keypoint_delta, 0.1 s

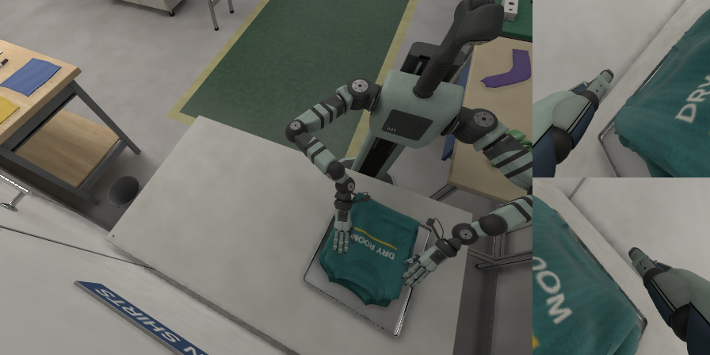R 224 973 243, 6 94 -34, -24 -31 -92, 26, tips 47 87 63, 23 122 80, 4 128 85, -15 121 82. L 445 971 131, -32 94 -11, 68 31 66, 24, tips 47 -87 62, 22 -120 81, 3 -129 86, -15 -122 82. Base. Camera 1859, -7 89 46, 100 8 0

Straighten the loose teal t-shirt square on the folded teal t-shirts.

R486499502525492484519495495t500500500i500500500m500500500r500500500 L508500493475491515487495516t500500500i500500501m499500500r500501501 B500500500
